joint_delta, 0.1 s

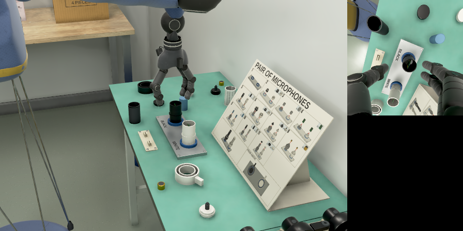R joints 90 40 -106 119 -76 -7 154, 626 -175 923, -1 0 -100, 97 23 -1, 84, tips 0 -54 177, 15 53 178, -15 53 178. Torso joints 795. Base. Camera 138 -1417 1576, 32 82 -48, 93 -37 0

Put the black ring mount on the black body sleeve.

R525430465488530514524501i500500500m500500500 T495 B500500500
